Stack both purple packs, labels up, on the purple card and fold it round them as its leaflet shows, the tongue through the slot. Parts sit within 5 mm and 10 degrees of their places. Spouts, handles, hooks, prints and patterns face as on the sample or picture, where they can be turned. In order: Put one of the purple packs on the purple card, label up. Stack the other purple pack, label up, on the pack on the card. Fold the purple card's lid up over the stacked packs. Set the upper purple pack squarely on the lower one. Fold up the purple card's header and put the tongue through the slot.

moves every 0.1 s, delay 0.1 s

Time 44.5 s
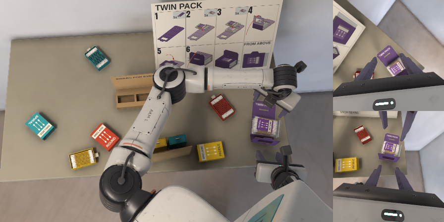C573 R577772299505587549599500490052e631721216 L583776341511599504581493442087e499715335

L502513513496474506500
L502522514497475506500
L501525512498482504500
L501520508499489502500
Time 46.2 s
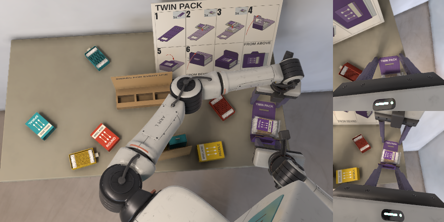C573 R577770309508587549599500485052e627719225 L583788347500600499599500485079e510718329

R504504524
R503508522
R503510520501500500500
R502511514
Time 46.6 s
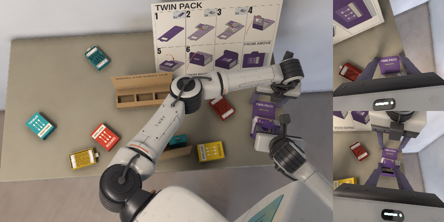C573 R579772320508587549599500485052e623719231 L583788347500600500599500485079e510718329

R501511508
R501509504
R500506502
R500504500
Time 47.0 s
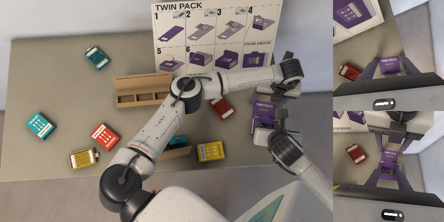C573 R579776324508587549599500485052e621721232 L583788347500600500599500485079e510718329

R500502500
hold
hold
R500502499500501500500 L499501500
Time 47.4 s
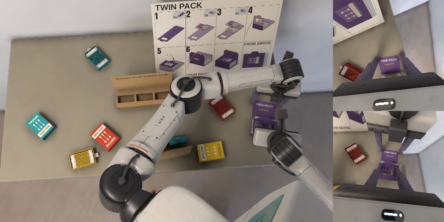C573 R579777324508587550599500485052e621721232 L583788347500600500599500485079e510718329

R499503498
R499503498 L499498500
R499503499 L499494500
R500503499 L500487498
